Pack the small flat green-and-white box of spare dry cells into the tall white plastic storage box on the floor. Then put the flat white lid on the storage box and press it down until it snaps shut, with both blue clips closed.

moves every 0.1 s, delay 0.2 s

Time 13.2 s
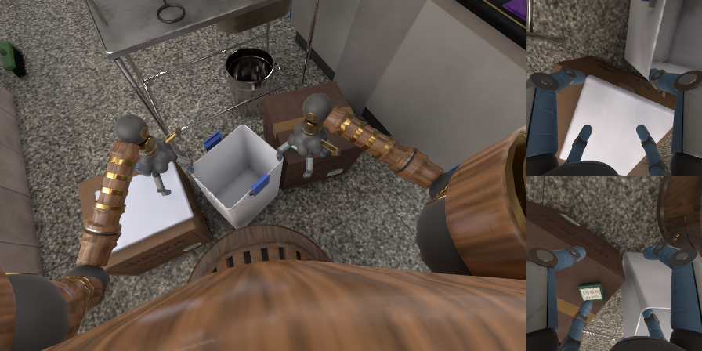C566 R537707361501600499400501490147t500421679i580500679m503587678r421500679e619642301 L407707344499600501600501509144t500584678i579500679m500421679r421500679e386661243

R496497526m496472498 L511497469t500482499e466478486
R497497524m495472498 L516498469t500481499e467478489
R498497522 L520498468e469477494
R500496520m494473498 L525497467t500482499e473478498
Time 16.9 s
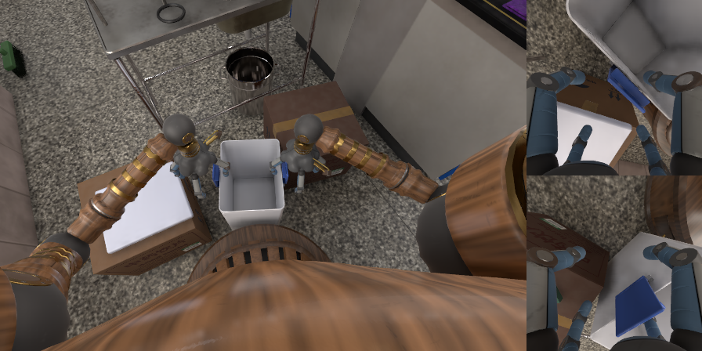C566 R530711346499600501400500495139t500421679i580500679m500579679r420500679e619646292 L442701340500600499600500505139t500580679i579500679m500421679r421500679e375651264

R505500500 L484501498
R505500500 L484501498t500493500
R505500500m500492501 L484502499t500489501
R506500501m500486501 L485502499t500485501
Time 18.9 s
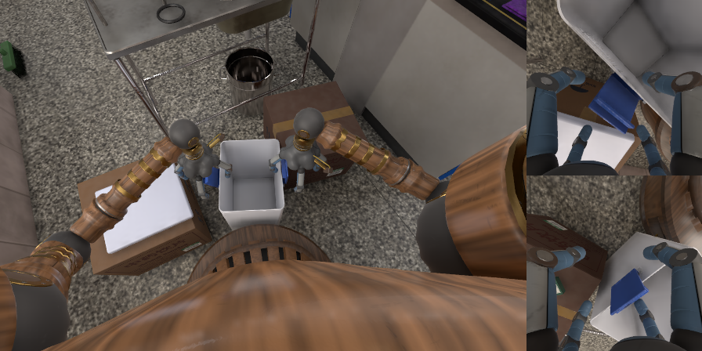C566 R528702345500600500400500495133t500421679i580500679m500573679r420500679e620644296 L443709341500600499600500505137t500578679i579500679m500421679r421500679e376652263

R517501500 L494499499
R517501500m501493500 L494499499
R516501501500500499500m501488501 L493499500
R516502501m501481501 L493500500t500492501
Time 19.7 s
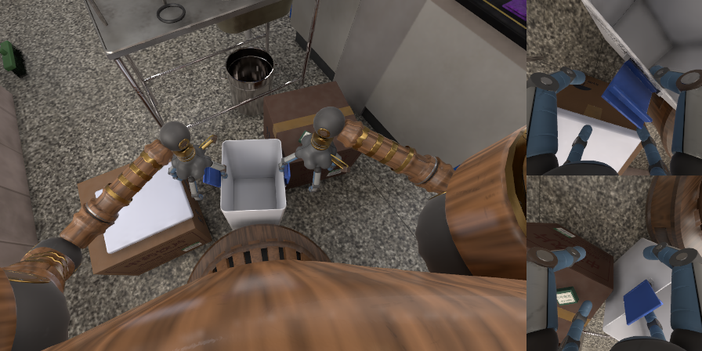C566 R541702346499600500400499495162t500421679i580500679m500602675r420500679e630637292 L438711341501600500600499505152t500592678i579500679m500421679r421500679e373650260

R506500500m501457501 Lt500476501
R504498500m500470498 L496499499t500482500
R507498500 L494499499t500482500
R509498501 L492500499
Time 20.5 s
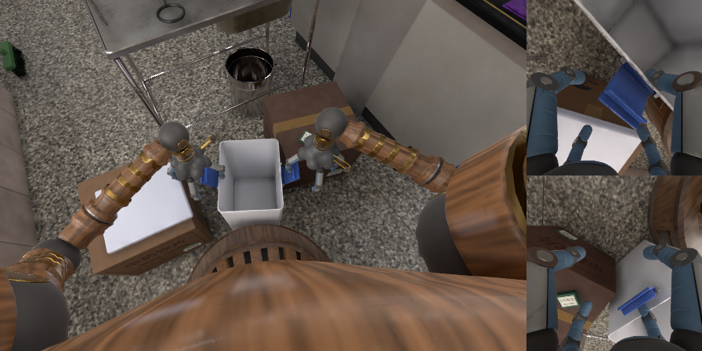C566 R544703346501600500400501495140t500421679i580500679m500580679r420500679e632636291 L437711341501600500600499505143t500584679i579500679m500421679r421500679e372650259

Rm500472498 Lt500477499
Lt500476499
R502493500t500505499i494500500m500492500r506500500 L498499500t500475498
R496484499t500511499i489500500m500497500r511500500 L507497500t500474498
R490476501500502501500t500510500i488500500m500499500r512500500 L513490500
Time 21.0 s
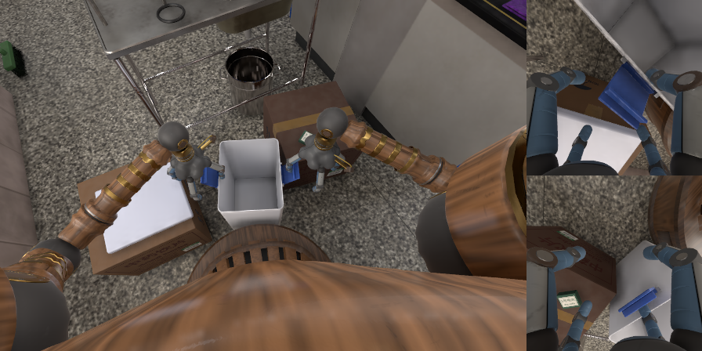C566 R544702346501600500400501495142t500421679i580500679m500582679r420500679e632635291 L437711341501600500600499505144t500584679i579500679m500421679r421500679e372650259

R486473505500504501500t500510500i488500500m500499500r512500500e495494521 L515478499e506500513
R485478513500506502500t500502500i496500500m500494501r504500500e495490528 L508468499500501500500t500496499e498493515
R488490523500510501500t500511499i484500498m500481500r516500498e494488531 L496460499500502500500t500501500e478477520
R491500532500515501500t500502500i498500500m500498500r502500500e491491529 L483462496500505499500t500513502e459461518
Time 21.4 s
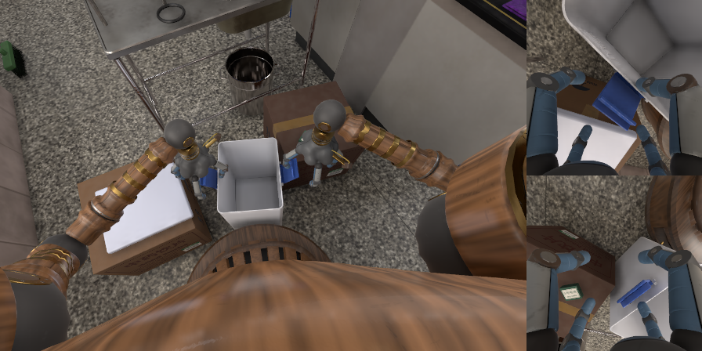C566 R541696346501600500400501497134t500431679i569500679m500583679r431500679e630634297 L441708341500600500600500505124t500564678i579500679m500421679r421500679e375651262

R493505538500517501500t500503500i499500500m500497499r501500500 L471472494499510498500t500517502e457461503
R495507541501518500500m500497500 L462485492499514497500t500514501e464470485
R496508541501518500500m500488500 L454495490499516497500t500508500e466475472
R496508540501517500500m500488500 L450500489499518497500e468475467
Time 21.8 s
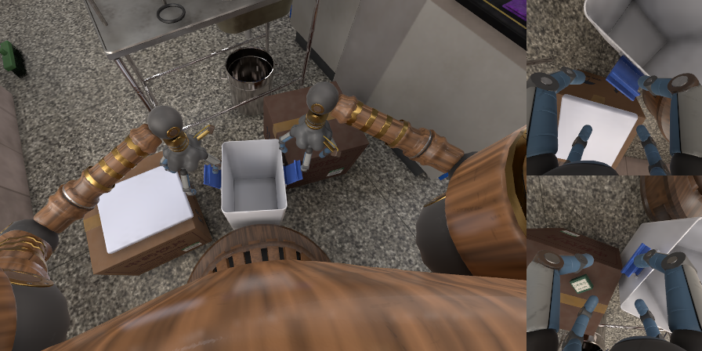C566 R536693358500600499401500515117t500438678i560500678m500574679r441500678e626631309 L437693340500600500600500499128t500569679i579500679m500421679r421500679e361638268

R496508538501517500500t500509499i488500498m500490499r512500498 L449501489499519496500e471474467
R497506531501514500500t500500501i501500500m500496500r499500500 L450501488499518496500e474474467
R498504521502509500500t500498500 L450501489500518497500e477474468
R499502511502505500500i506500501 L449501489501518497500e481475470
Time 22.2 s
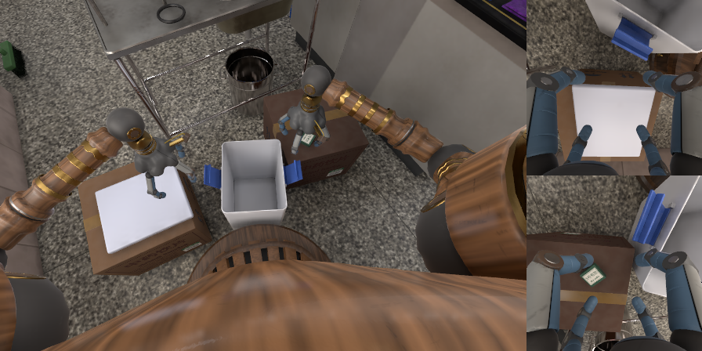C566 R534697378500600499410501544106t500439678i560500678m500564679r440500678e617635316 L415691335505600498595494470139t500580679i579500679m500421679r421500679e347626254

R500501504t500498500 L450502489500518496500e484477472
L450502489500518496500e486477475
L450501489501519497500e488477477
L450501489502519497500e490479479
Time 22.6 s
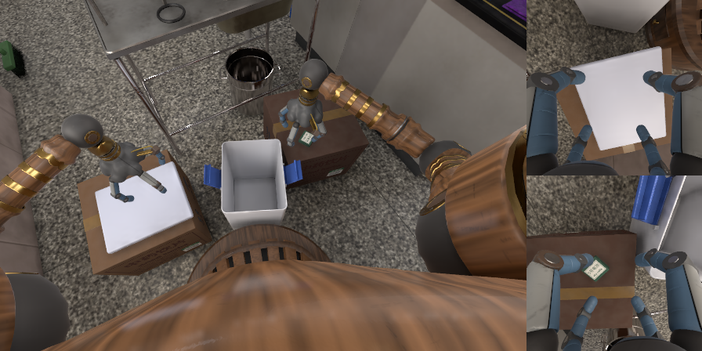C566 R534698384500600499415501552106t500437679i562500679m500563679r438500679e614635318 L393692330511599496582489444139t500580679i579500679m500421679r421500679e338615239

L450502489502518496500e492481482
L451502489501518496500
L453501490502517497500
L462501492502514498500
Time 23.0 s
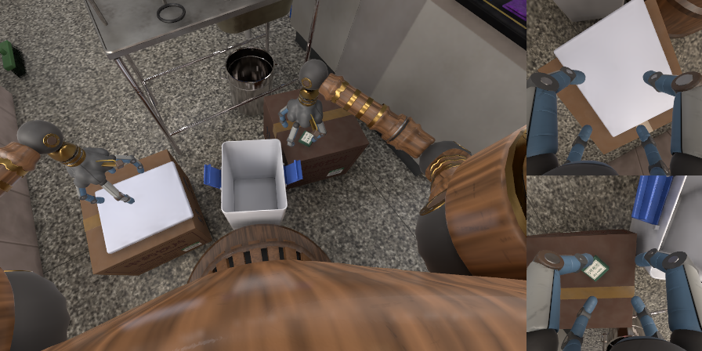C566 R534698384500600500415500552106t500437679i562500679m500563679r437500679e614635318 L370693325515599495562486423139t500580679i579500679m500421679r421500679e334606229

L473500494501510499500
L486499496501506499500
L495499498
hold
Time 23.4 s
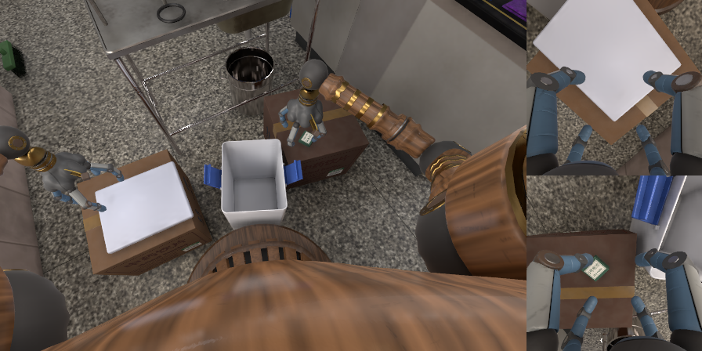C566 R534698384500600500415500552106t500437679i562500679m500563679r437500679e614635318 L355694322519598494545486412139t500580679i579500679m500421679r421500679e333601225

hold
hold
L501499500
L502499500
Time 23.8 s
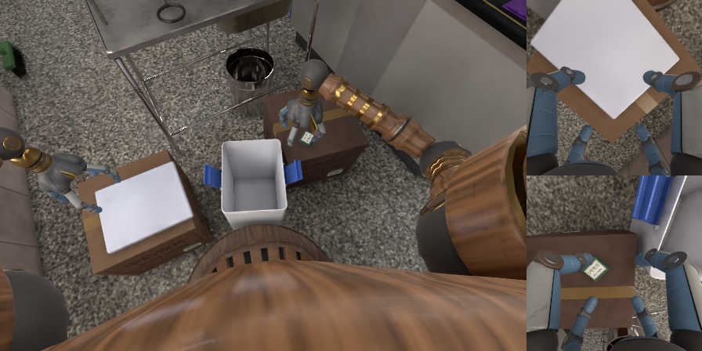C566 R534698384500600500415500552106t500437679i562500679m500563679r437500679e614635318 L352694321519598494542486410139t500580679i579500679m500421679r421500679e333601224

hold
L501498500
hold
hold
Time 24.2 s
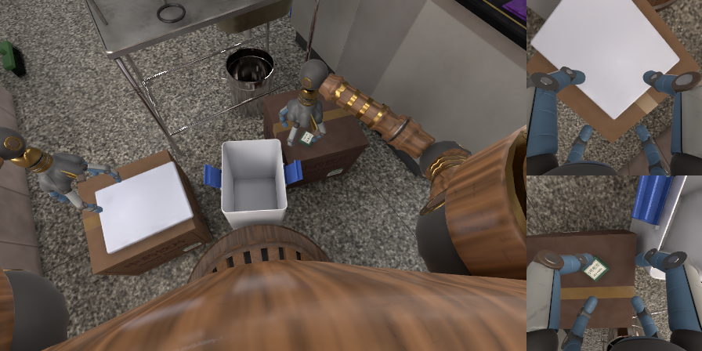C566 R534698384500600500415500552106t500437679i562500679m500563679r437500679e614635318 L353694321519598494542486410139t500580679i579500679m500421679r421500679e333601224

R507506504t500503500i497500500m500497500r502500500
R514514508t500508500i492500500m500492500r508500500
R523522513500501501500t500512500i488500500m500488500r512500500
R528528515t500503500i498500500m500498500r503500500
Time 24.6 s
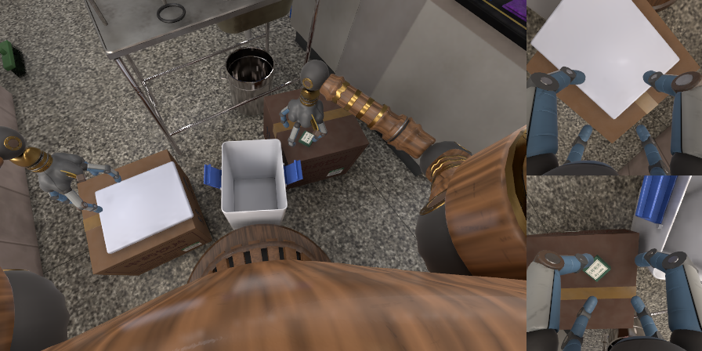C566 R536700386501600500415501552104t500439679i561500679m500562679r438500679e614635318 L353694321519598494542486410139t500580679i579500679m500421679r421500679e333601224

R523529512t500507498i489500498m500489498r510500498
R513526507t500502500i498500500m500498500r502500500
R506523503t500504500i496500500m500496500r504500500e497503498
R502521500t500505499i492500498m500492498r508500498e496503499
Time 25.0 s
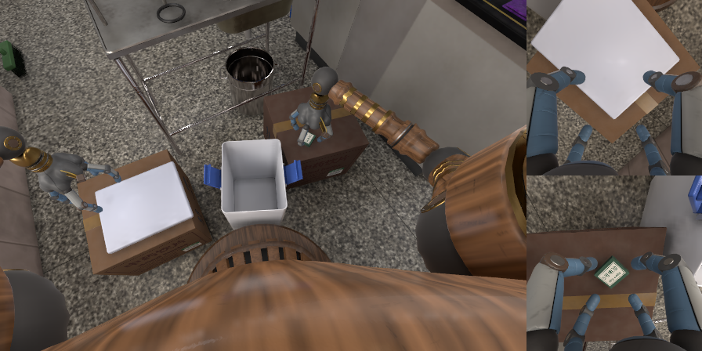C566 R546712391500600499415500553084t500448678i551500678m500552678r448500678e616637314 L352694321519598494542486410139t500580679i579500679m500421679r421500679e332601224

R500517500t500516495i477500493m500477493r523500493e496504499
R500512499t500501500i498500500m500498500r502500500
R500505499t500495502i508500503m500507503r493500503
Ri514500504m500514504r487500504
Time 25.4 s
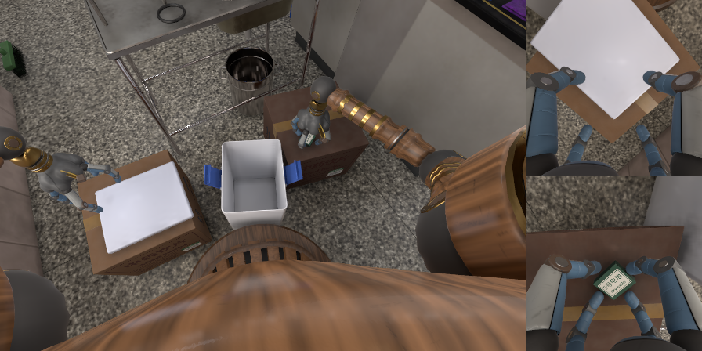C566 R546721392500600500415500553060t500459676i538500675m500538675r461500675e614638314 L352694321519598494542486410139t500580679i579500679m500421679r421500679e333601224

Ri508500502m500507502r493500502
Rm500504501
Rt500502500i498500500m500498500r502500500
Rt500508500i491500500m500492500r508500500
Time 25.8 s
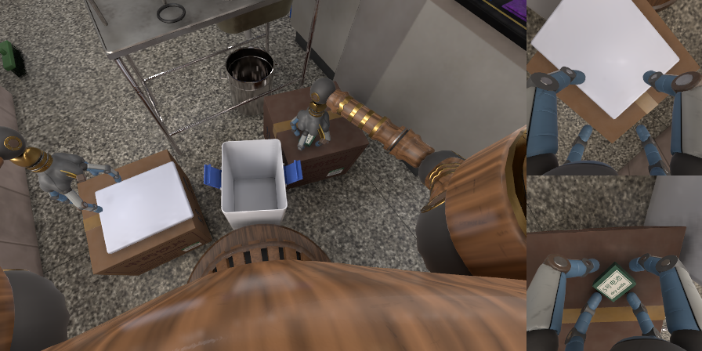C566 R546721392500600500415500553079t500451679i550500679m500549679r450500679e614639313 L352694321519598494542486410139t500580679i579500679m500421679r421500679e333601224

Rt500512500i488500500m500488500r512500500
Rt500512500i488500500m500488500r512500500
Rt500501500i498500500m500498500r502500500
Rt500503499i494500498m500494498r506500498
Rt500507497i488500495m500489495r512500495
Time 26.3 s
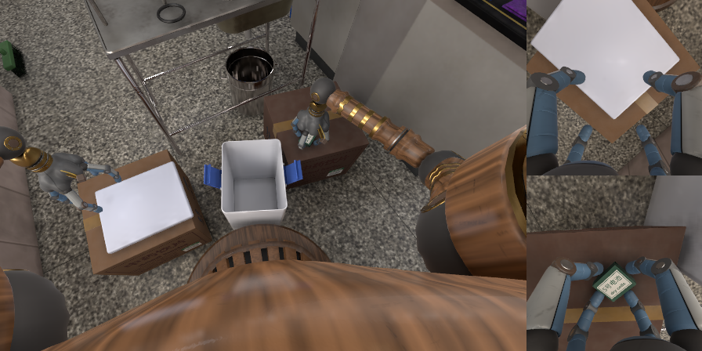C566 R546721392500600500415500553059t500462679i540500679m500539679r460500679e614639313 L352694321519598494542486410139t500580679i579500679m500421679r421500679e333601224

Rt500511496i484500494m500485494r515500494
R500498500
R500493500
R501485500r514501495
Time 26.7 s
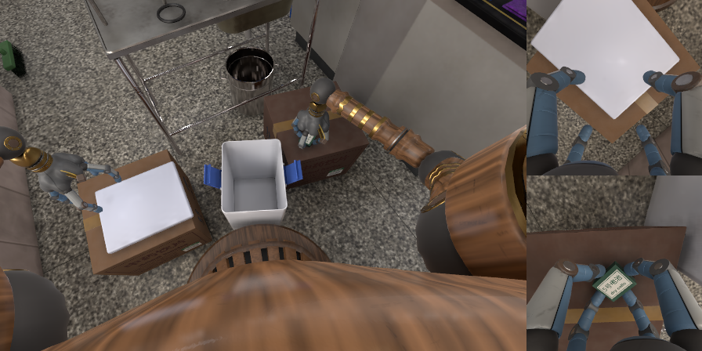C566 R546722392500600500415500553051t500465678i537500678m500536678r462500678e614639313 L352694321519598494542486410139t500580679i579500679m500421679r421500679e333601224

R501471500
R500459499
R499454499
R496455498e506486511
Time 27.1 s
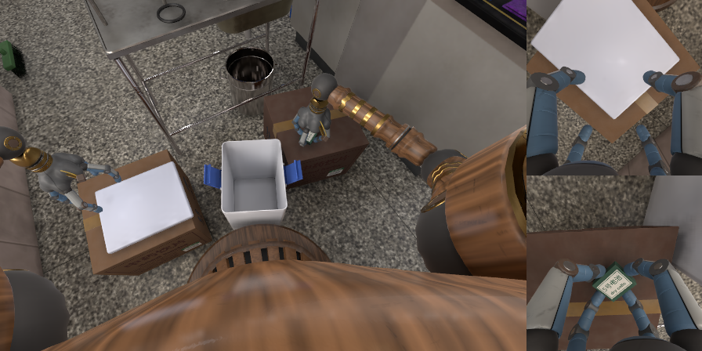C566 R546715392500600500415500553051t500465678i537500678m500535677r463500678e616637314 L352694321519598494542486410139t500580679i579500679m500421679r421500679e332601224

R488463494500501500500e501489512
R480473489500502500500
R470485483499502500500
R462494480499503500500
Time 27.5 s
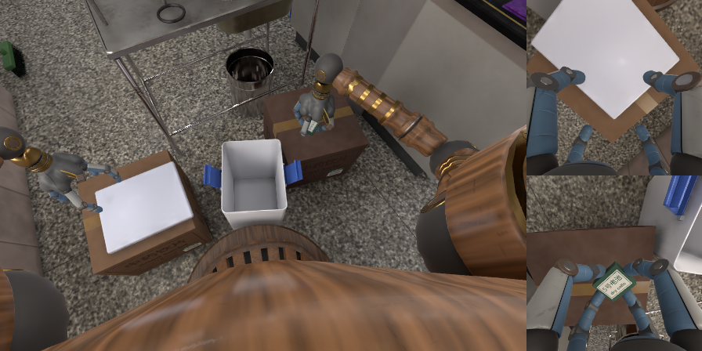C566 R544696390500600501415500553051t500465678i537500678m500535677r463500678e618632317 L352694321519598494542486410139t500580679i579500679m500421679r421500679e332601224

R457500477500503500500
R456502476500503500500e476511508
R455502476500503500500e479502515
R456502477500503501500e481496520
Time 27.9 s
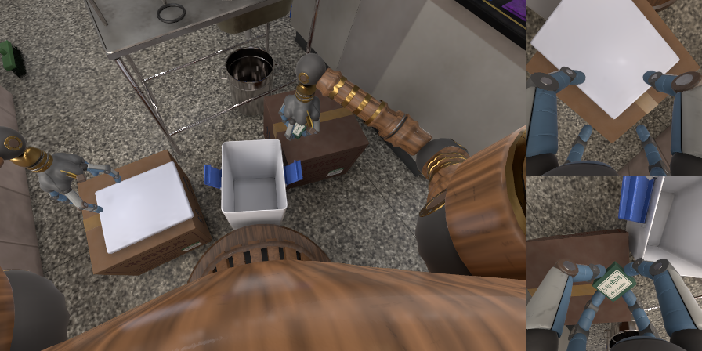C566 R530692383500600500418500557051t500465678i537500678m500535677r463500678e611636320 L352694321519598494542486410139t500580679i579500679m500421679r421500679e333601224

R456502477500503501500e476501516
R455502476500503501500e470509510
R455502476500503501500e468509509
R457502476500503501500e472497518
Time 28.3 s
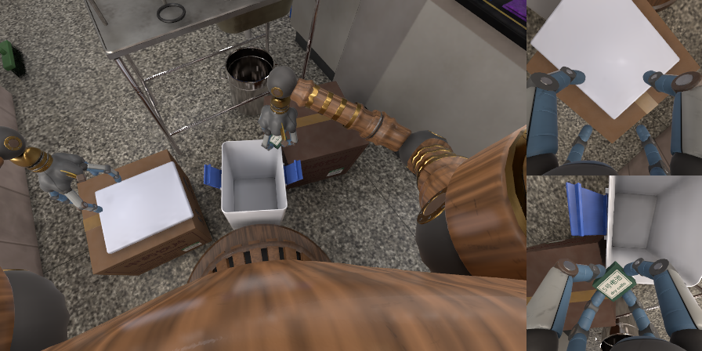C566 R508694372500600500421500561051t500465678i537500678m500535677r463500678e601637327 L353694321519598494542486410139t500580679i579500679m500421679r421500679e333601224

R458501477500503501500e472495519 L501499500
R462501480500503501500e470502511
R472501485
R484500490500501501500
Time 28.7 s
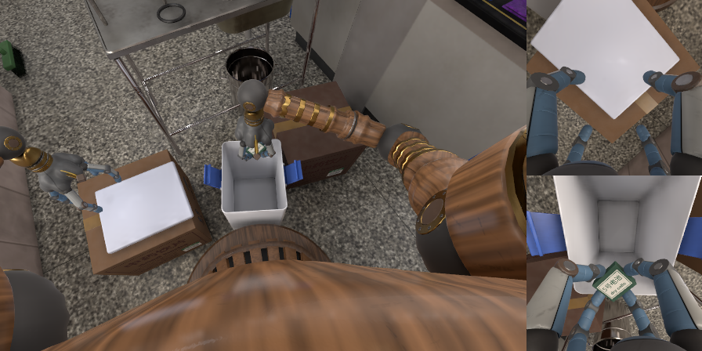C566 R491695363500600500423500564051t500465678i537500678m500535677r463500678e588637334 L353694321519598494542486410139t500580679i579500679m500421679r421500679e333601224

R493499495
hold
hold
hold
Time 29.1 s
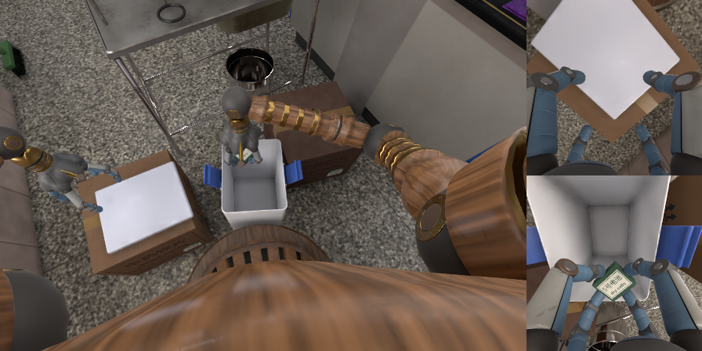C566 R480695357500600500425500567051t500465678i537500678m500535677r463500678e581639335 L353694321519598494542486410139t500580679i579500679m500421679r421500679e333601224

R501510500
R501522500
R500535500
R500544500500500500500e497509491
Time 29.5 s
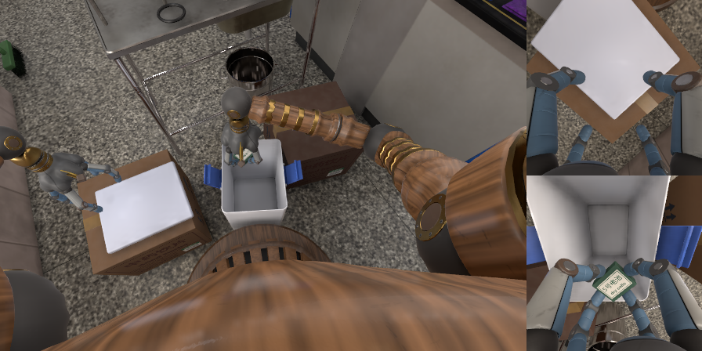C566 R480697357500600500425500566051t500465678i537500678m500535677r463500678e581640334 L353694321519598494542486410139t500580679i579500679m500421679r421500679e333601224

R501549499500500499500e496509491
R501549500e495510489
R501550499e494511488
R501550499e492511489
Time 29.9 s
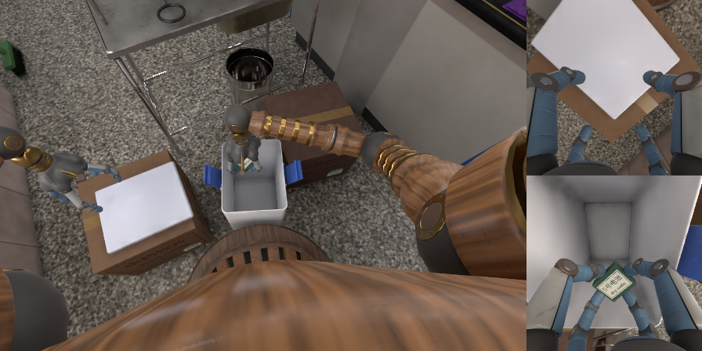C566 R480713357500600500425501567051t500465678i537500678m500535677r463500678e580644330 L353694321519598494542486410139t500580679i579500679m500421679r421500679e333601224

R500549499e490511490
R500549499501500500500
R501549500
R501549500
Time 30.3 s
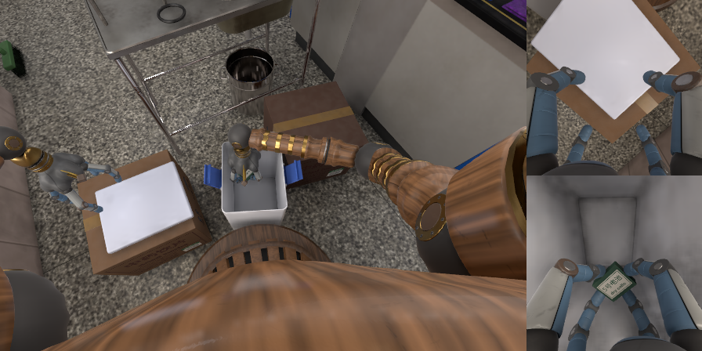C566 R480736357501600499425501566051t500465678i537500678m500535677r463500678e576649325 L353694321519598494542486410139t500580679i579500679m500421679r421500679e333601224

R500549500i486502495e481508493
R500550499501500500500e477507495
R500549499e474507494
R500549500e471507494
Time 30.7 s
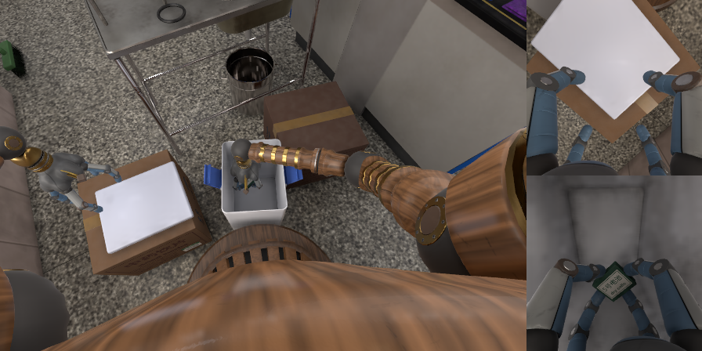C566 R480761357502600500425502566051t500465678i537500678m500535677r463500678e569653321 L353694321519598494542486410139t500580679i579500679m500421679r421500679e333601224

R500549500e467506495
R499547499501500500500
R499540500
R500532500
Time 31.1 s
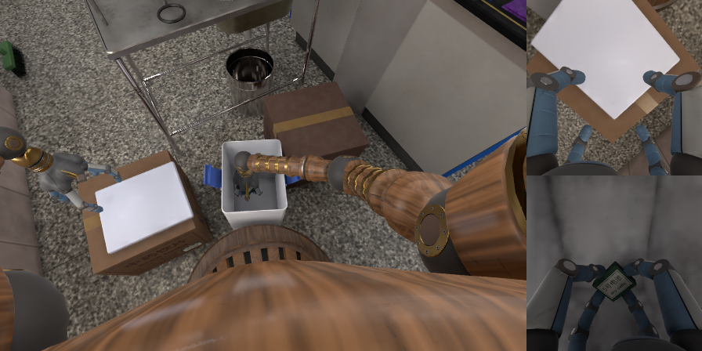C566 R480784357503600499425502566051t500465677i537500678m500535677r463500678e556655319 L353694321519598494542486410139t500580679i579500679m500421679r421500679e333601224

R500524500
R499517500
R499511500
R500507500
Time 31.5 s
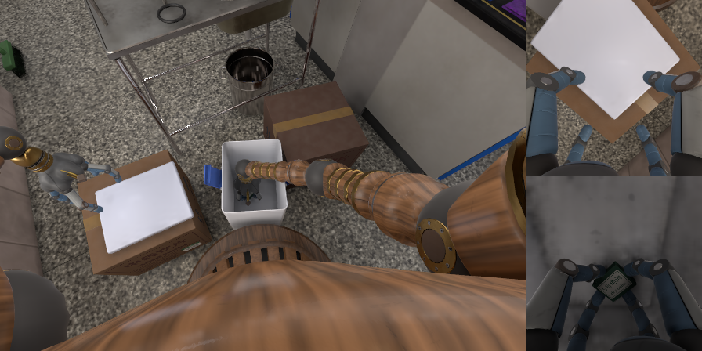C566 R481799357503600500425502566050t500465677i537500678m500535677r463500678e541656316 L353694321519598494542486410139t500580679i579500679m500421679r421500679e333601224

hold
hold
Rm501489496r514502495
hold
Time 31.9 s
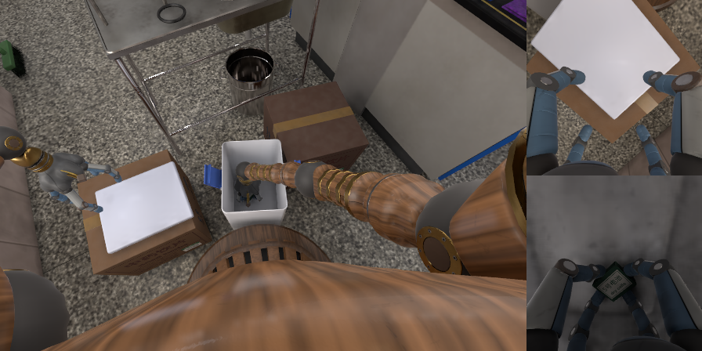C566 R480803357503600500425502566050t500465677i537500678m500535677r463500678e535655315 L353694321519598494542486410139t500580679i579500679m500421679r421500679e333601224

Rt500505498i489501496m501491497r511502496
Rt500502500i496500499m500497499r504500499
R500497499t500499500i501500500m499500500r500499500
R500492499t500499500m500501500r499500500
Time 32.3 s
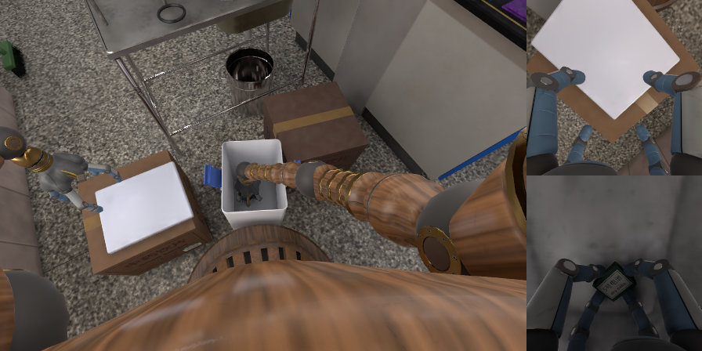C566 R480803357503600500425502566051t500466677i537500678m500536678r462500678e535655315 L353694321519598494542486410139t500580679i579500679m500421679r421500679e333601224

R500486500t500498500i502500500m500502500r498500500
R500477501t500498500i502500500m500502500r498500500e527499509
R501470500t500494500i506500500m500506500r494500500e532497512
R502463500t500487500i511500500m500512500r489500500e535496511
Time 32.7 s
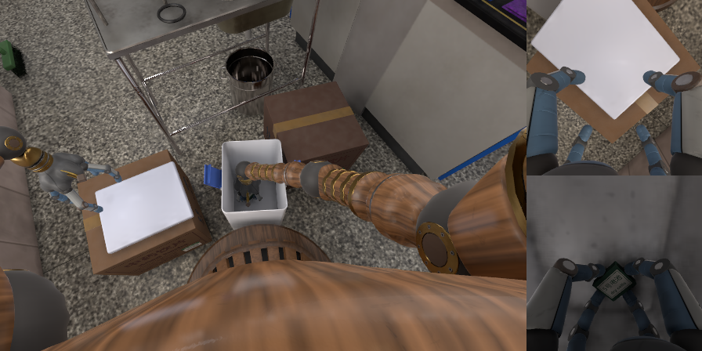C566 R480800357503600500425502566055t500464678i539500678m500537678r460500679e540656316 L353694321519598494542486410139t500580679i579500679m500421679r421500679e333601224

R501456499t500483500i516500500m500517500r484500500e535496509
R501450500t500481500i518500500m500519500r481500500
R500447500t500481500i519500500m500520500r480500500
R500446500t500481501i519500500m500520501r481500500e525491510
